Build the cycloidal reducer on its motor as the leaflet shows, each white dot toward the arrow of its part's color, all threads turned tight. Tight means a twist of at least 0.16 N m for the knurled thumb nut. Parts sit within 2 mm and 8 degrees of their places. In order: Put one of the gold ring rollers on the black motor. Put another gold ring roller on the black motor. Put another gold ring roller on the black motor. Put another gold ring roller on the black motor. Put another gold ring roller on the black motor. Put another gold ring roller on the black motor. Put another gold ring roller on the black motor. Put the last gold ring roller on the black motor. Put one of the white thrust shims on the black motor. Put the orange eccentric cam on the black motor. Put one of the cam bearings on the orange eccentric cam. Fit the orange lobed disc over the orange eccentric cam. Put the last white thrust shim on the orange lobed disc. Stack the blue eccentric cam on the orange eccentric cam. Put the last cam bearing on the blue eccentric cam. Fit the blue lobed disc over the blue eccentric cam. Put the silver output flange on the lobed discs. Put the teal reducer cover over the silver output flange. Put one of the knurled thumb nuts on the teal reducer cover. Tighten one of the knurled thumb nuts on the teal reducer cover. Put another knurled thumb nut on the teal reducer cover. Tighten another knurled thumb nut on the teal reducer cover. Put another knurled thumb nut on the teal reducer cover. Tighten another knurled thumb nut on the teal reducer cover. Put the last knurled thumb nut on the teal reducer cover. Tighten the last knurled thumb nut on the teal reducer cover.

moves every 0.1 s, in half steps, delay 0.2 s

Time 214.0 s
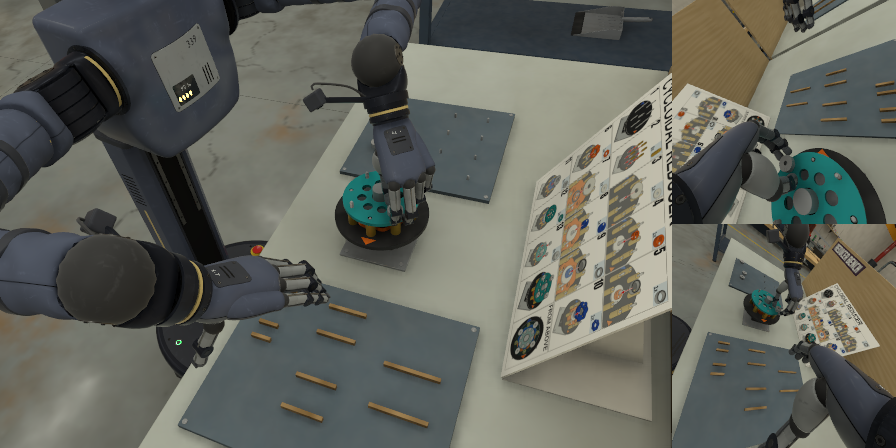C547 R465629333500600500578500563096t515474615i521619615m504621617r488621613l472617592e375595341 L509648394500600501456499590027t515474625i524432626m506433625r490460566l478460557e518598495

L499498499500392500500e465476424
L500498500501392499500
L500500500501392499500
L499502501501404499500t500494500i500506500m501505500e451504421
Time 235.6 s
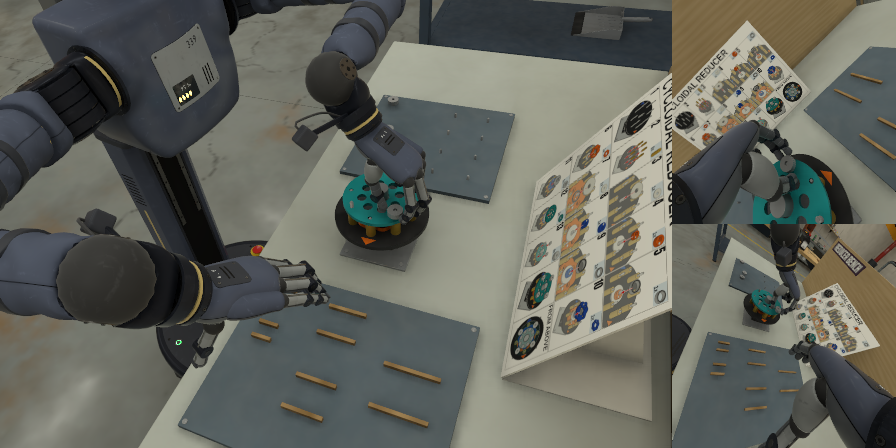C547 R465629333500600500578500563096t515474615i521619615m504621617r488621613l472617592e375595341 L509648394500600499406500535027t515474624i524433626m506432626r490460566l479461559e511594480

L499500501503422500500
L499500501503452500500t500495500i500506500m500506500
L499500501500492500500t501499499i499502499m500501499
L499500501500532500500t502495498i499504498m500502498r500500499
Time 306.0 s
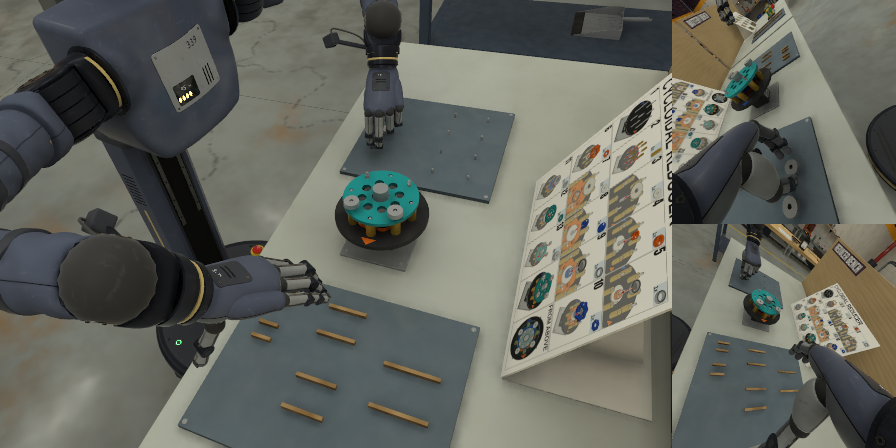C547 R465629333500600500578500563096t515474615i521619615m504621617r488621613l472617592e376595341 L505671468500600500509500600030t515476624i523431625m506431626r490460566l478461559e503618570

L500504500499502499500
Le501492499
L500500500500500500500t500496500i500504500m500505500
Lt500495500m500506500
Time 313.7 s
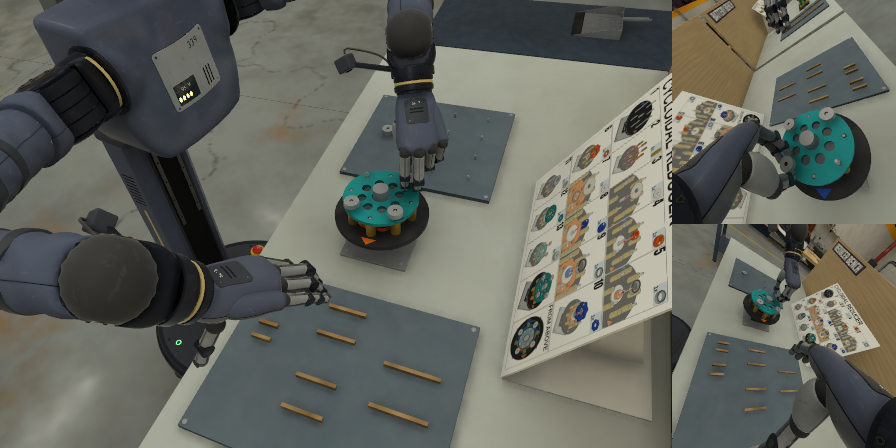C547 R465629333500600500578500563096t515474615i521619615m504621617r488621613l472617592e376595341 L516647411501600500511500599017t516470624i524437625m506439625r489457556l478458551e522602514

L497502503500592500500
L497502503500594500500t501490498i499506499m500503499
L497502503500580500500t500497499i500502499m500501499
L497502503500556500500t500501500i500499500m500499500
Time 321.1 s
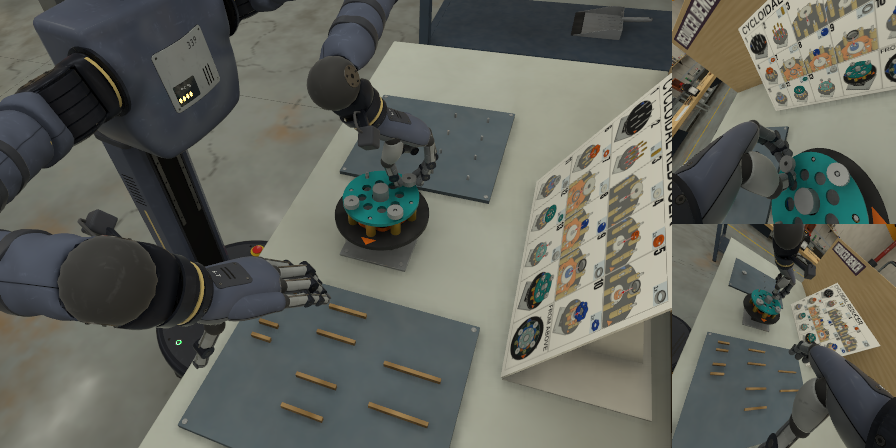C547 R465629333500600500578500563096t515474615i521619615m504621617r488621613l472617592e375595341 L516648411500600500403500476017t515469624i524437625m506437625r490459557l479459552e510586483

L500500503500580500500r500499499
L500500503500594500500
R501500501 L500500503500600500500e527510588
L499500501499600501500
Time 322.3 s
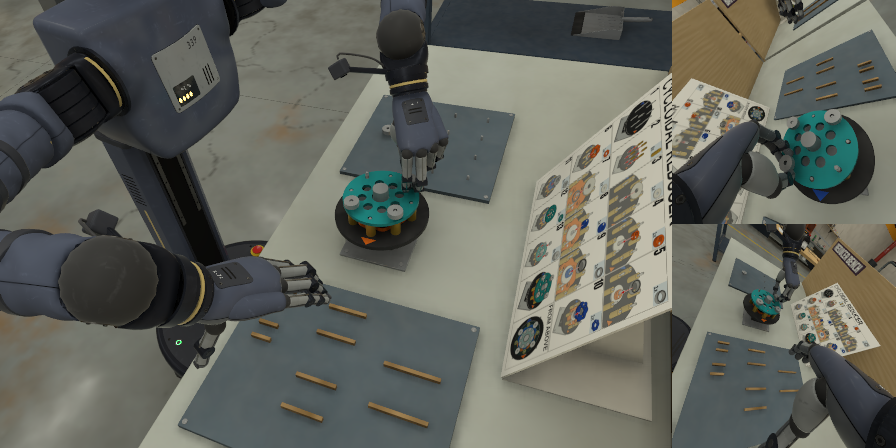C547 R465629333500600500578500563096t515474615i521619615m504621617r488621613l472617592e376595341 L516648411501600501498499600017t514468624i525437626m506437625r490457556l478458551e521596514

L499500501500594503500
L497500503500596500500t503490497i498506498
L497500503500584500500t501495499i499503499m500503499
L496500501500566500500t499500500i500499500m500499500
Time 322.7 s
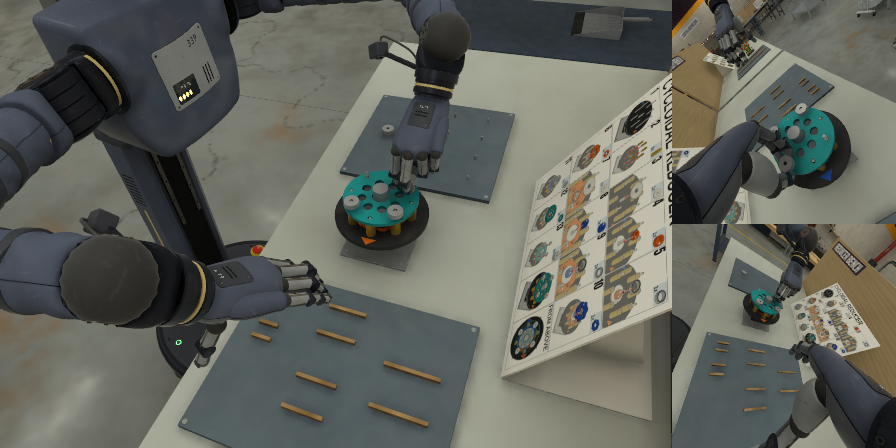C547 R465629333500600500578500563096t515474615i521619615m504621617r488621613l472617592e375594341 L516648411500600500566500575017t513468624i524438625m506437625r490457556l478458551e521609504

L497500503500526500500t500501500i501498500m500498500
L497500503501480499500t501502500i501496500m500496500e506492519
L500500503501438499500t501502499i500496500m500496500
R499498501 L500498500501410499500
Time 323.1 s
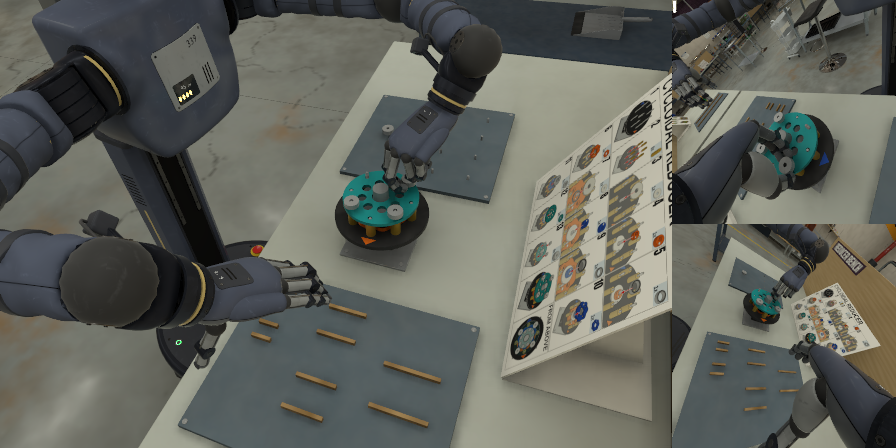C547 R465629333500600500578500563096t515474615i521619615m504621617r488621613l472617592e376594341 L516648411499600500582501557021t512471624i525436625m506435625r490457556l478458551e520609499

L500498500499402499500m501500500e510460574
L500498500497410500500t501501500m500501500r500501504l500500502
L500498500497416500500t502501501l501502505e498442540
R500502500 L500500500500418500500r500503504l500501503
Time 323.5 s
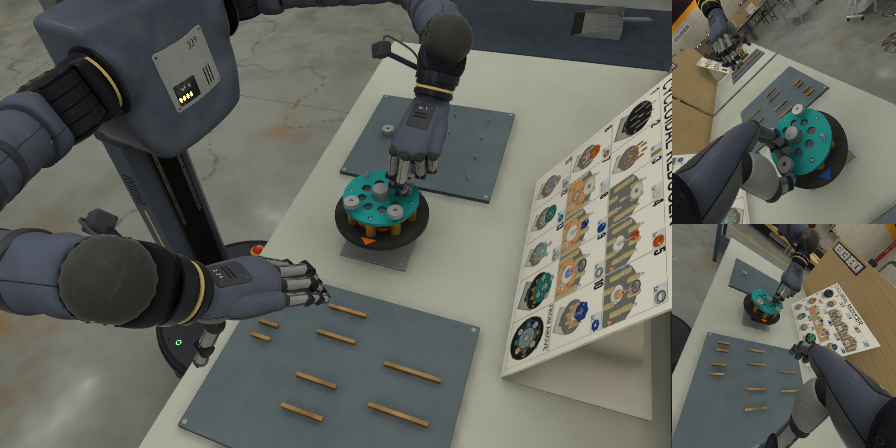C547 R465629333500600500578500563096t515474615i521619615m504621617r488621613l472617592e375594341 L516648411500600501534499594026t513473624i524433625m507432625r490457556l478458551e522603513

L500498500500418500500r500502503
L500498500500418500500r500502503l500500502e497482487
L499500501500414500500i499500500r500500502l500500503
L500500500500408500500r500500502l500500502
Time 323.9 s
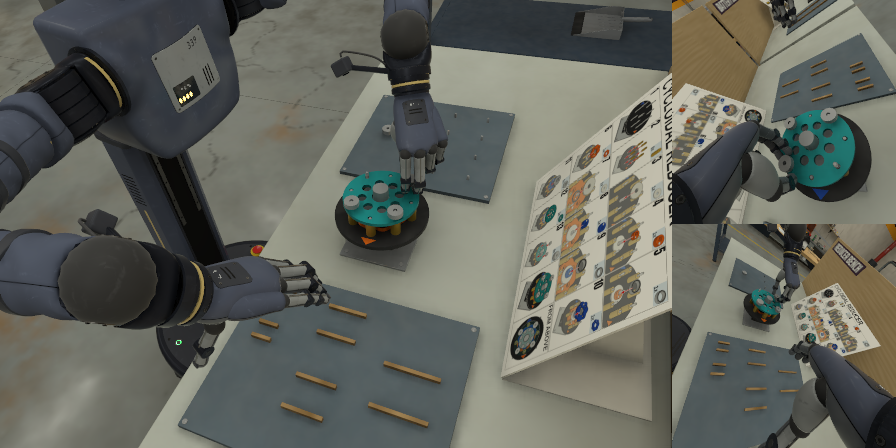C547 R465629333500600500578500563096t515474615i521619615m504621617r488621613l472617592e376595341 L516648411500600501474499597026t515474625i524433625m506433625r490460562l478459555e521594514

L501498499500400500500r500500502l500500502
L499500499500392500500r500499502l501501502
L499500499501388499500r500499502e473482404
L500500500501388499500t500498500i500502500m500501500
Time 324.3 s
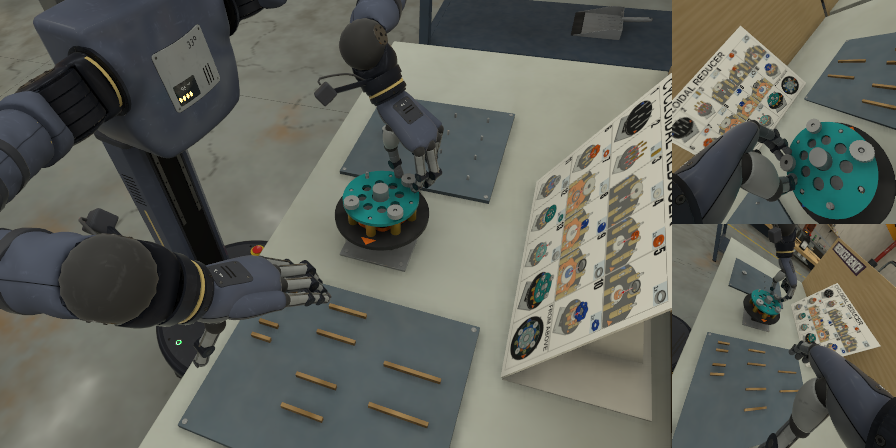C547 R465629333500600500578500563096t515474615i521619615m504621617r488621613l472617592e376595341 L516648411499600499413500548027t515474625i523433625m506433625r490460565l478460558e518591501

L500500500501404499500t500494500i500505500m500505500
L497500500503430500500e474502438
L497500500t500497500i500505500m500505500
L499502501501506501500t501500500i500501500m500505500
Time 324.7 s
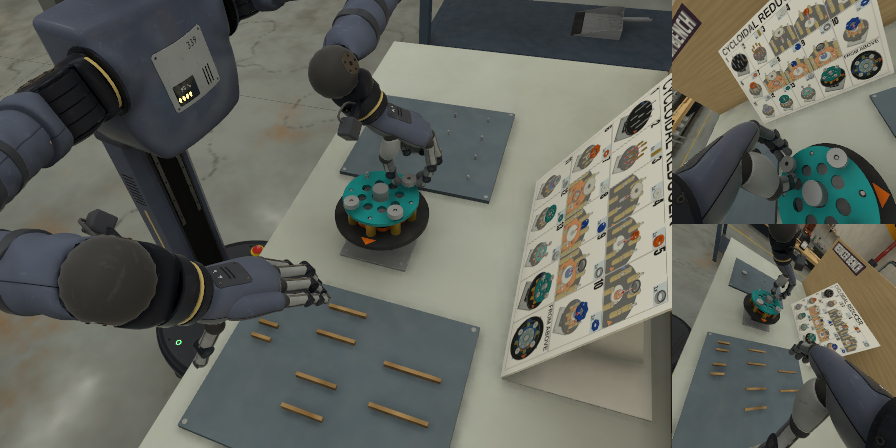C547 R465629333500600500578500563096t515474615i521619615m504621617r488621613l472617592e376595341 L516648411500600499402500482020t514471625i524436626m506437625r490460566l479460559e512590484

L499502501501546501500t502494499i500503499m500502499
R500498500 L499502501500580500500t502489497i499505498m500503498r500500498l500500498
L497502500500596500500t502485496i499507498m500504498r500500497e529500581
L499500499500598500500t501487496i499508498m500505498l501500497
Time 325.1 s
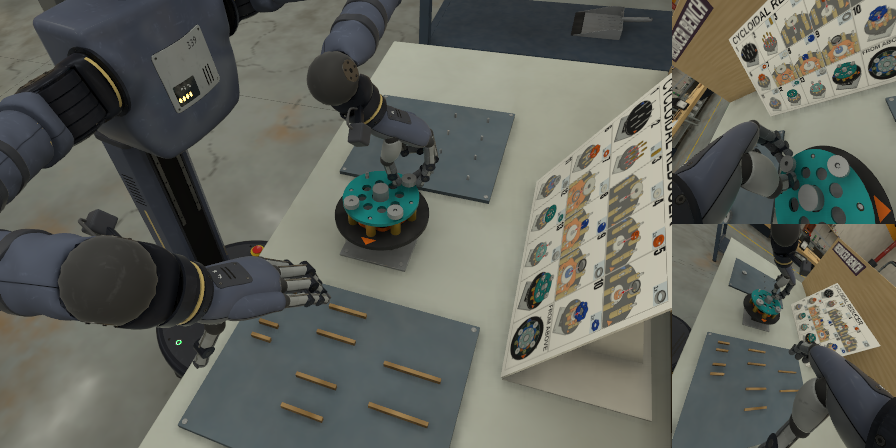C547 R465629333500600500578500563096t515474615i521619615m504621617r488621613l472617592e376595341 L516648411500600500400500501018t515470625i524436626m506438625r490460566l479460559e515589491

L499500499499598501500r500500497
L497500500499598501500r500500497l501500498e518520580
L497500500500596500500l500500498
L496500498500590500500r499500497l500500498
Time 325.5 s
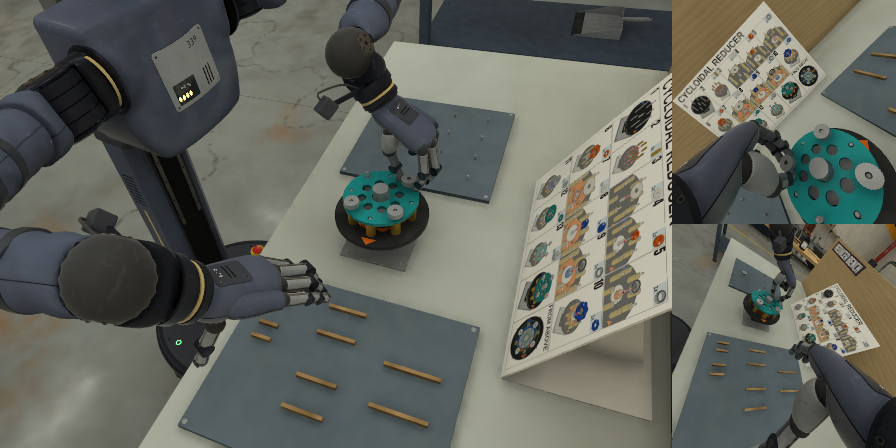C547 R465629333500600500578500563096t515474615i521619615m504621617r488621613l472617592e376595341 L516648411500600500426500567016t514468624i524436626m506438625r491460562l479460556e520592508

L496500498499586501500
L496500501500584503500r500499497l500499498
L496500501501584501500
R499500501 L496500501501586501500e504560480
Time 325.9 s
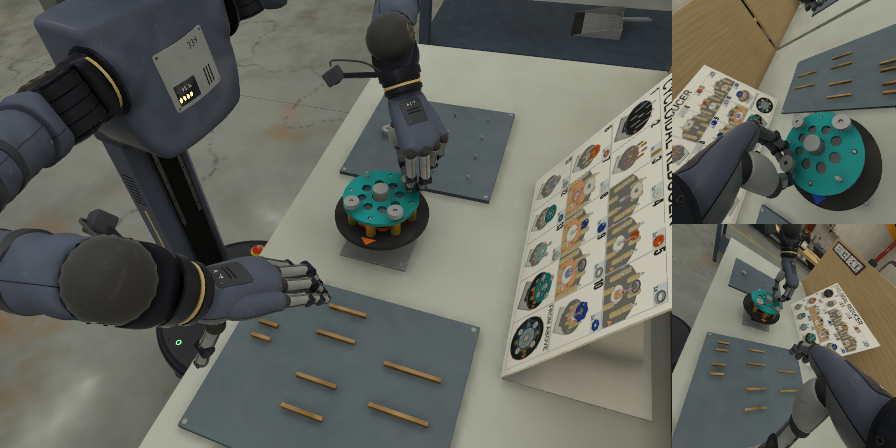C547 R465629333500600500578500563096t515474615i521619615m504621617r488621613l472617592e376595341 L516648411501600500483500599016t514468624i524437626m506438625r490460559l479460554e521598515

Re500500500 L494500502501588501500r499499499l500499498
L494500502500594503500
L494500502501596501500t502490497i499507498m500505498r500499499
L494500502501584501500t501496499i499503499m500502499l500500501
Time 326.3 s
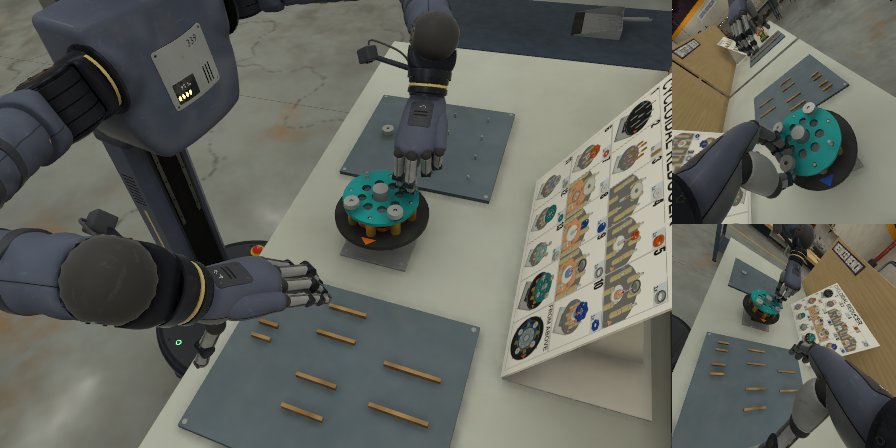C547 R465629333500600500578500563096t515474615i521619615m504621617r488621613l472617592e376595341 L516648411501600500553500585016t513468624i524437626m506438625r490459557l478459551e521609508

L493500504501564501500t500501500i500499500m500499500r501501501e486498440
L494498505501522501500t500501500i500497500m500498500r500501501
L498498504503478500500t501502500i500496500m500496500
L500500503503436500500t501502500i500496500m500496500
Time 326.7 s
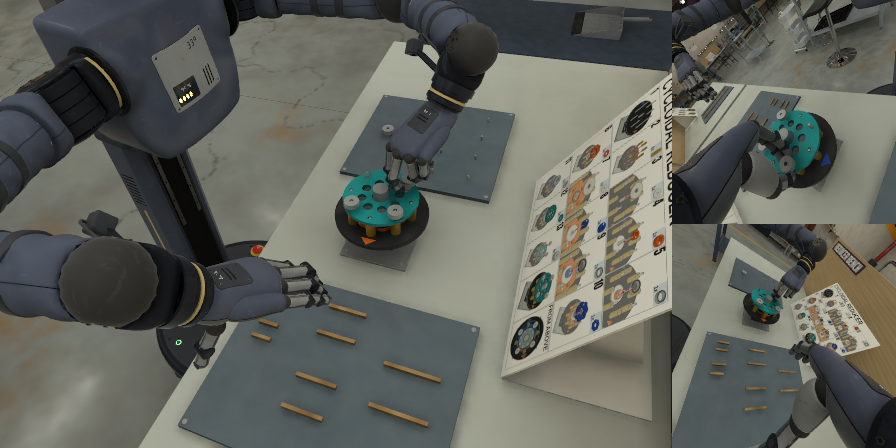C547 R465629333500600500578500563096t515474615i521619615m504621617r488621613l472617592e376594341 L516648411500600499583501555021t513472625i524436626m507437625r491459557l478459552e519610497

R499498501 L499500501501408499500e514484576
L499500501500404500500r500500501l501501501e510462574
L499498501499410501500t501501500r500500502l500500502
L497498500499414501500t501500500l501502504
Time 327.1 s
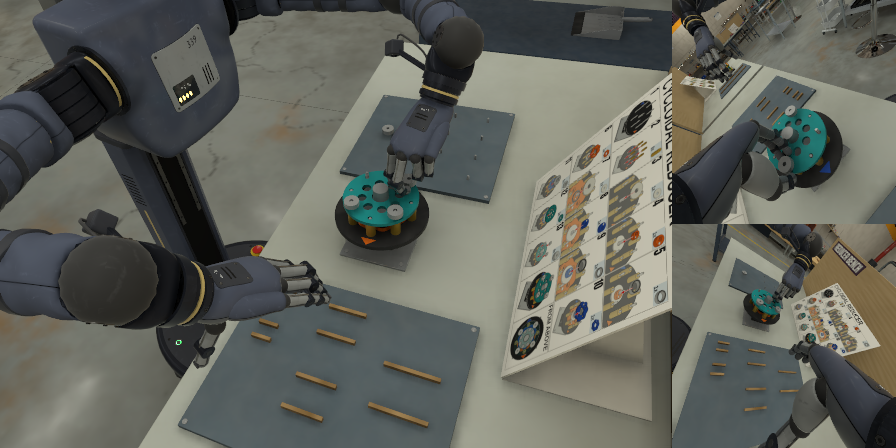C547 R465629333500600500578500563096t515474615i521619615m504621617r488621613l472617592e375595341 L516648411501600501548499588026t514473624i524432626m507433625r490459558l478459552e522607510

R501500499 L500500500500418500500r500500502e496448520
L500500500500420500500i500501500r500500502l500501504e493442501
L500498500500418500500r500500502l500500503
L499498501500412500500r500500502e490458471
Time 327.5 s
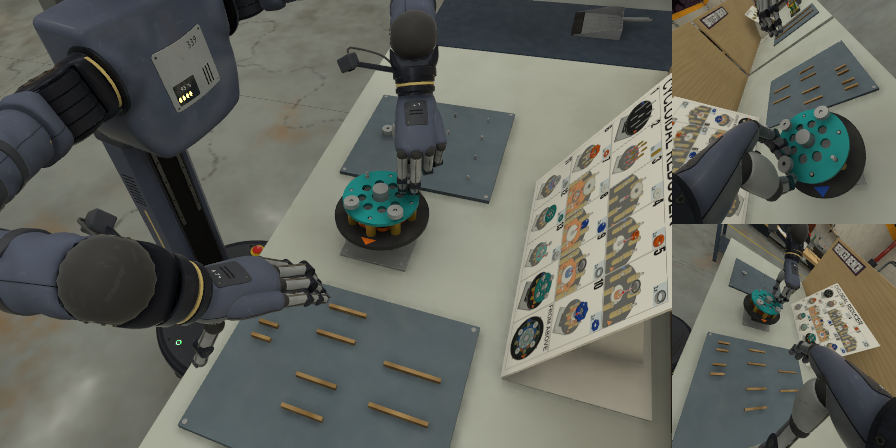C547 R465629333500600500578500563096t515474615i521619615m504621617r488621613l472617592e376595341 L516648411500600501487499599027t514473624i524432626m507433625r490459560l479461556e521596515

L500500500500408500500r500500502
L500500497500400500500r500500502
L499500499500392500500r500500502l500500501e477474411
L500498500501388499500r500500502
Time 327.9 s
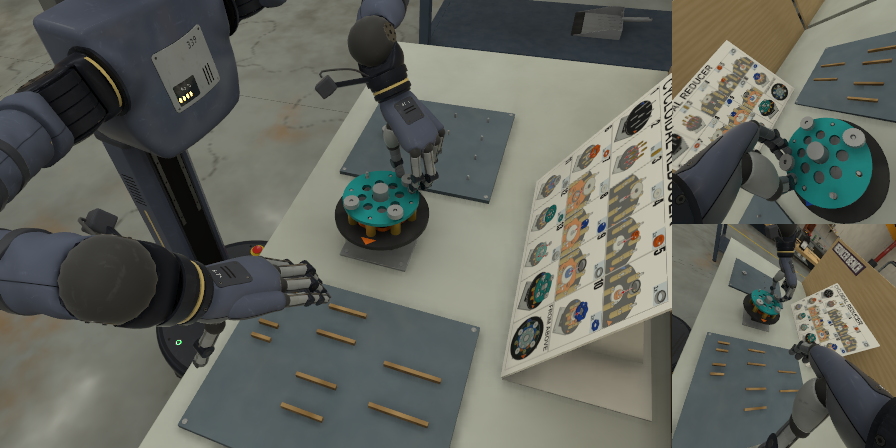C547 R465629333500600500578500563096t515474615i521619615m504621617r488621613l472617592e376595341 L516648412499600500430500571026t514473624i524433626m507433625r490459563l479461558e519589505

L500498500501388499500t501497500i500503500m500502500r500501502
L497502500503406500500t501494500i500506500m500505500e468502416
L497502500503432500500i500506500
L499500501503462500500t501500500i500501500m500505500
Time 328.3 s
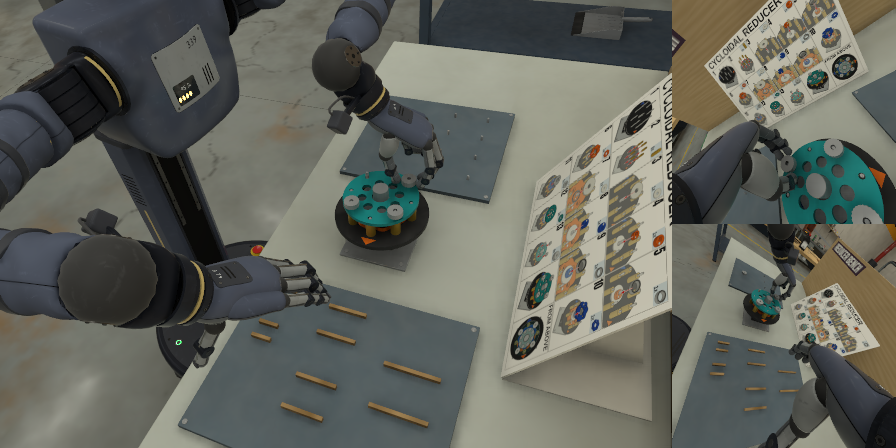C547 R465629333500600500578500563096t515474615i521619615m504621617r488621613l472617592e376595341 L516648411500600499400500499023t515472624i524434626m507434625r490460565l478461559e512587487

R500498503 L499500501501486501500t501497499i499503499m500501500
Lt501492498i499505499m500503499r500499499l501500499
Lt501487497i499507498m499504498r500500497l501500497
hold
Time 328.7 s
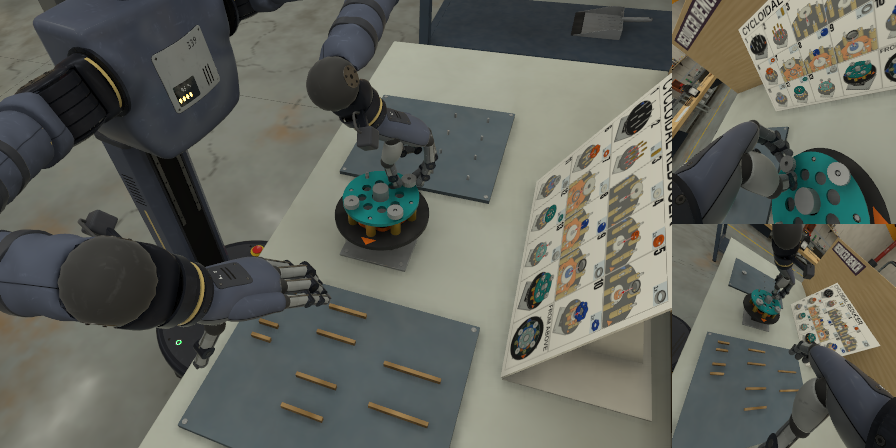C547 R465629333500600500578500563096t515474615i521619615m504621617r488621613l472617592e376595341 L516648411500600500403500475019t515471625i524437626m507437626r490460566l478461559e510587482

L499500501500510500500t501487497i498508498m500505498r500500497l501500497
L500500503500524500500r500500497l500500498
L501500501500552500500i498509497l500500498
R501500501 L501500501500580500500t500491498i499508498m500504499r500500497l500500498e526492568
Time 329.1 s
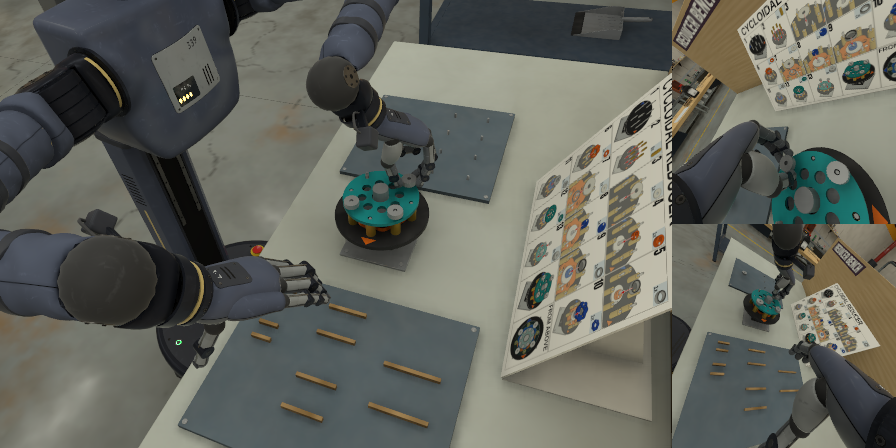C547 R465629333500600500578500563096t515474615i521619615m504621617r488621613l472617592e376595341 L515648411500600500402500480017t515469625i524436626m506437625r491460562l479461556e511587484

L500500503500596500500t500489497l500499498
L500500503500600500500t501490497r499499497l500499498
L499502501499600501500t501489496i498509497m500505498l500499498e523518584
L499500501499598501500t501488496
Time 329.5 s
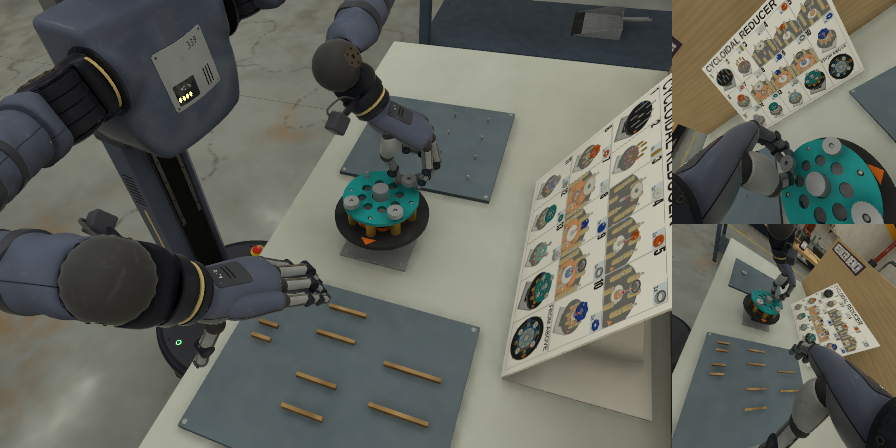C547 R465629333500600500578500563096t515474615i521619615m504621617r488621613l472617592e376595341 L516648411500600501408500538017t515469625i525437626m506437625r491460559l479460553e517588500

L499500501499592501500t501487496i498510497m500506497r500499499l500499499
L497500500499588501500l500499499e507516544
L497500500499584501500t501488497r500499499
L497500500500580500500r500498499
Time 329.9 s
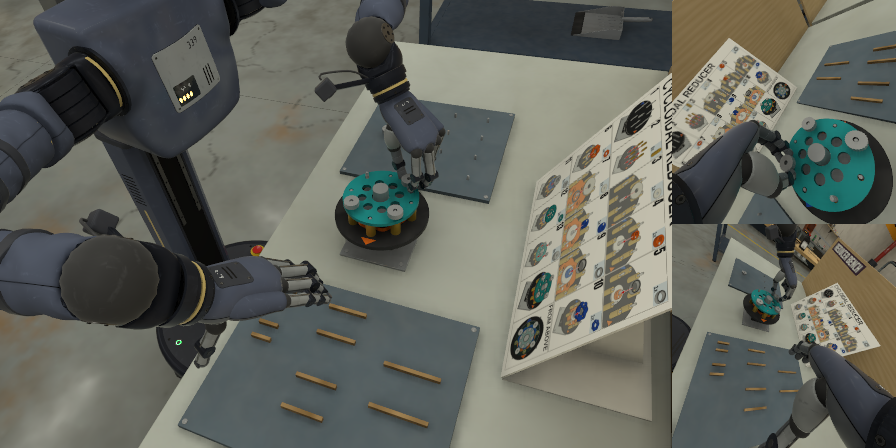C547 R465629333500600500578500563096t515474615i521619615m504621617r488621613l472617592e376595341 L516648411500600500454500589016t515468624i524437626m506437625r490459557l478459552e520592513

L497500500501580501500
L497500503500582503500e508574482
L497500503500588503500
L497500503501592501500
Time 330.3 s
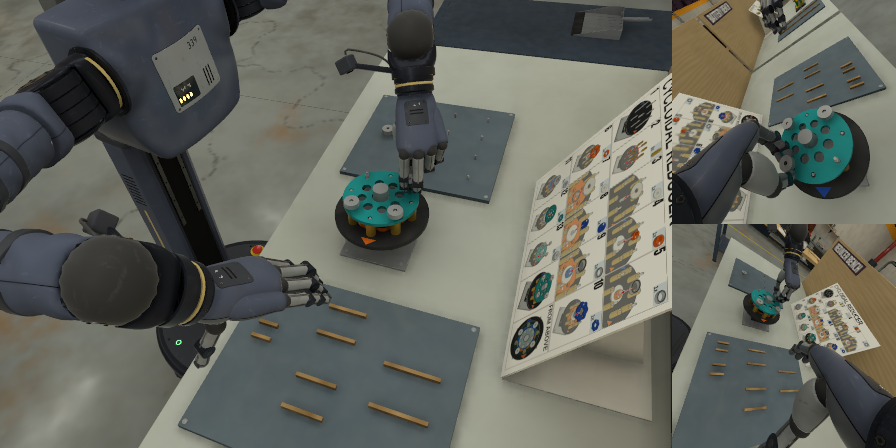C547 R465629333500600500578500563096t515474615i521619615m504621617r488621613l472617592e376595341 L516648411501600501513499599017t514469624i524437626m506437625r490457556l478458551e522602513

L497500503500596500500t503489497i498508498m500506498
L497500503500586500500t501495499i499503499m500503499
L497500503501566501500t500501500i500499500m500499500
L497500503501526501500t500501500i500498500m500498500
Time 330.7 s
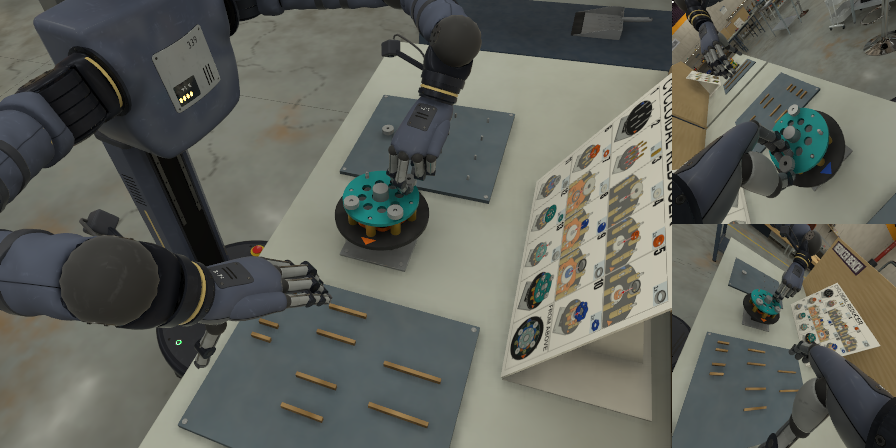C547 R465629333500600500578500563096t515474615i521619615m504621617r488621613l472617592e376595341 L516648411500600500572500570017t513469624i524438626m506437625r490457556l478458551e520610500

L497500503500480500500t501502500i500497500m500497500
L498500504501438499500t501503500i500496500m500496500e513492560
R499498501 L500500503501410499500i500496500
L500498500500404500500i500497500m500499500e510460574
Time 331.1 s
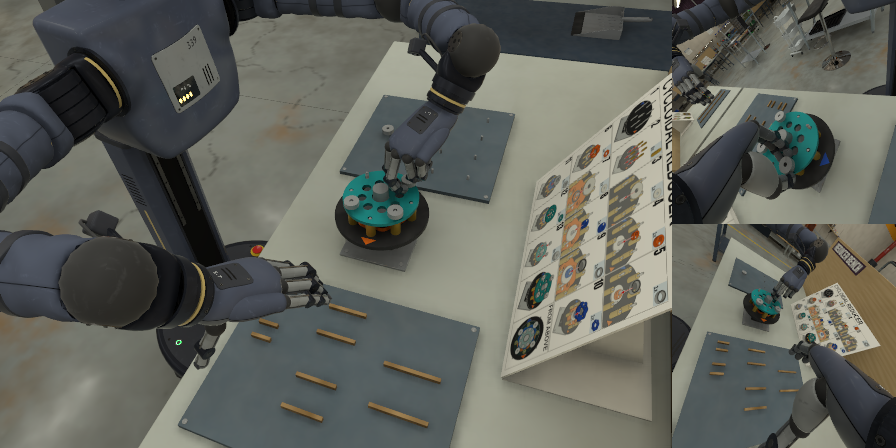C547 R465629333500600500578500563096t515474615i521619615m504621617r488621613l472617592e376595341 L516648411500600500576500565023t513472625i524435626m506434625r490457556l478458551e520610502

Re500500500 L499498499497410500500r500501502l500501501
L499498499497414500500t501500500e498442537
R500500500 L499500501500418500500r500502506l501502505
L500496500500420500500i500501499l500500504
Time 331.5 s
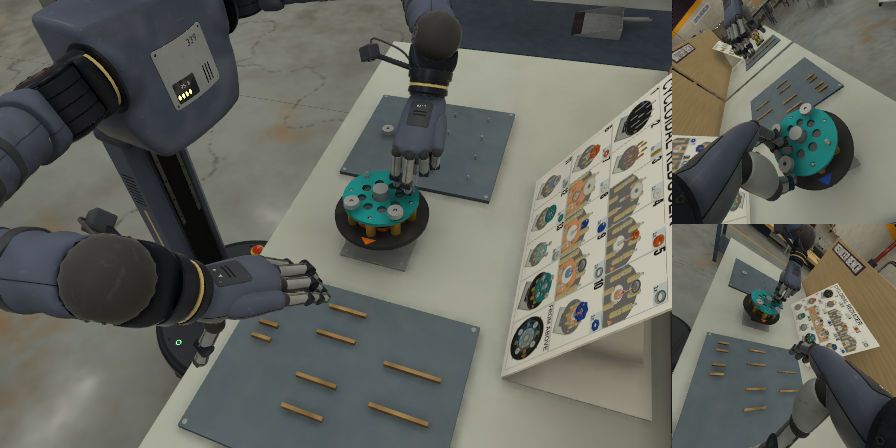C547 R465629333500600500578500563096t515474615i521619615m504621617r488621613l472617592e376595341 L515648411500600500519500598027t513474625i524432626m506433625r490458557l478459552e521601514

L500500500499418501500l500501503e491450487
L500500500499412501500t501500500i500501500r500500502l500500502
R500502500 L500500500500408500500r500500502
L499500499500400500500r500500502l501500502e483468432
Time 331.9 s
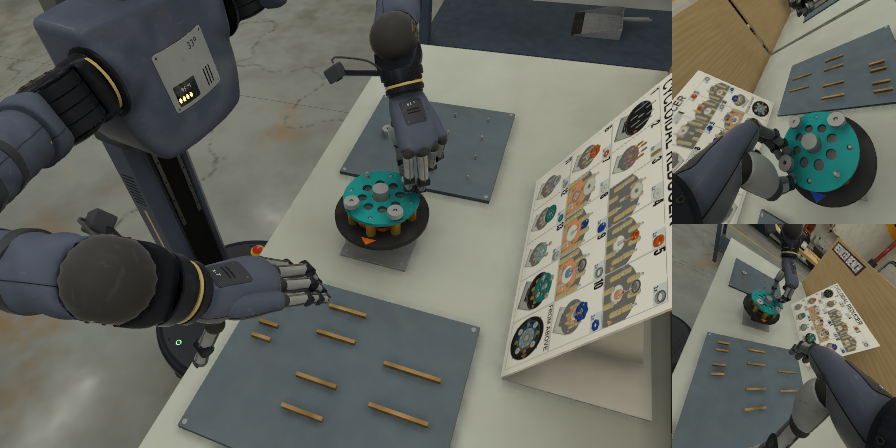C547 R465628333500600500578500563096t515474615i521619615m504621617r488621613l472617592e376594341 L516648411500600500459500591027t514474625i524433625m506433625r490459562l478460556e520590512

L500500497500392500500r500500502
L500500500501388499500r500500502e469478402
L500500500503388500500t500497500i500502500m500501500l500501502
L499498499503404500500t500494500i500506500m500505500
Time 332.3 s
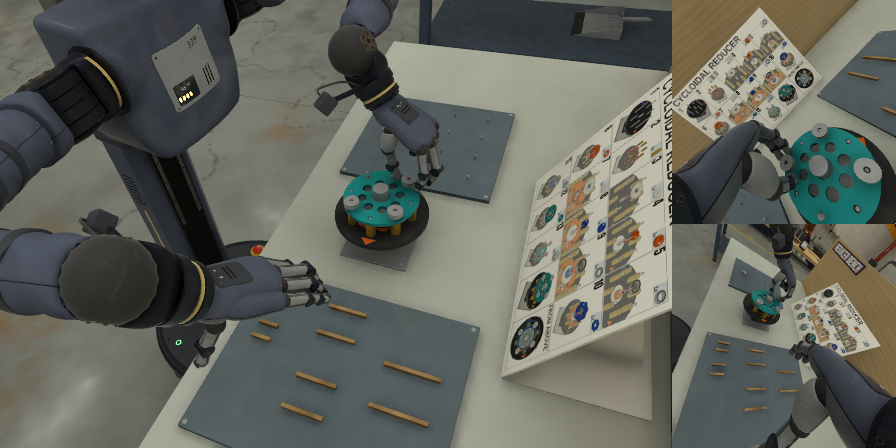C547 R465629333500600500578500563096t515474615i521619615m504621617r488621613l472617592e376595341 L516648411500600499408500539027t515474625i524433626m506433625r490459565l479460558e515584496

L497500500501430501500t500494500
L499502501501468501500t500499500i500506500m500505500
R500498503 L499502501501508501500i500501499m500505500e499494501
L499502501501546501500t502494499i499503499m500501500e512488535
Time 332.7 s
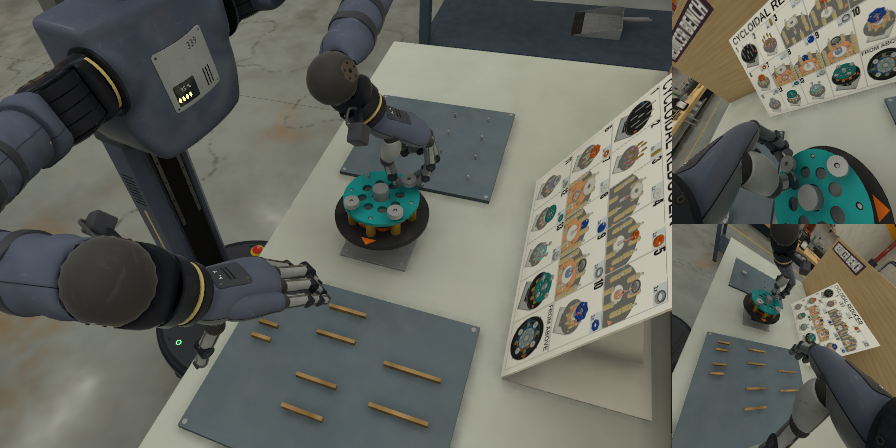C547 R465629333500600500578500563096t515474615i521619615m504621617r488621613l472617592e376595341 L516648411500600499402500479019t514471625i524437626m506437625r490459566l479461560e510585483

L499502501500578500500t502488497i499505498m500502498r500500498l500499498
L497500500500594500500t501484496i498509498m500503498r500500497l501500497
L497500500500600500500m500504498l501499497e529510587
L500500500500600500500t501487496i498510497m500505498r500500497l501499497
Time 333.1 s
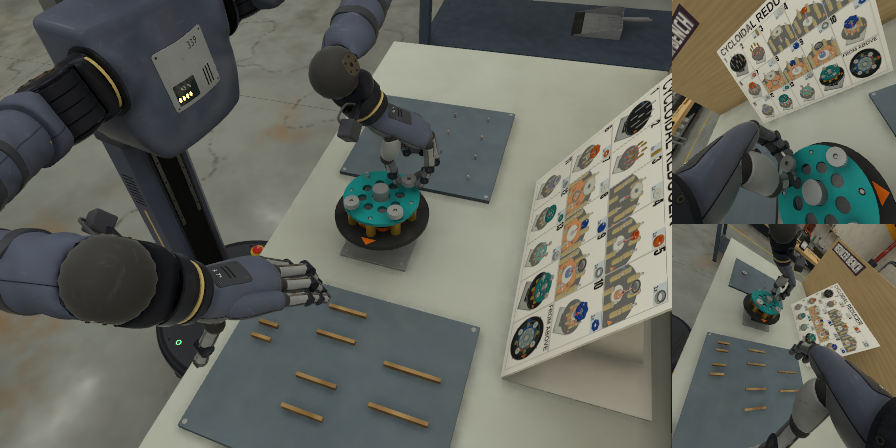C547 R465629333500600500578500563096t515474615i521619615m504621617r488621613l472617592e376595341 L516648411500600500402500519017t515469625i524436626m506438625r490459565l478461559e515585495

R499500499 L499500501499598501500r500500497e521522581
L497500500499594501500l500500498
L497500500499588501500r500500497l500500498
L499500501500582500500
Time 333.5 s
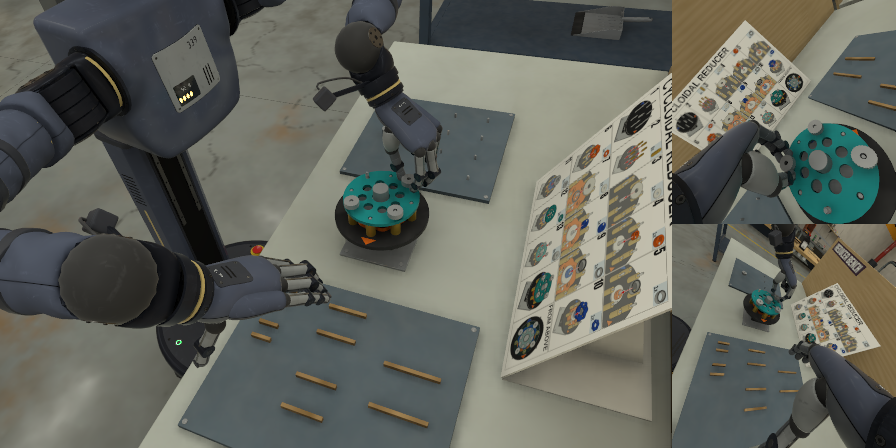C547 R465629333500600500578500563096t515474615i521619615m504621617r488621613l472617592e376595341 L516648411500600500440500580016t514468624i524436626m506438625r490459561l479460555e519589511

R499500501 L496500501500580500500r500499497l500499498
L496500501500580500500
L497500500500582503500e508576485
L497500503501586501500r499499498l500499498e505586463
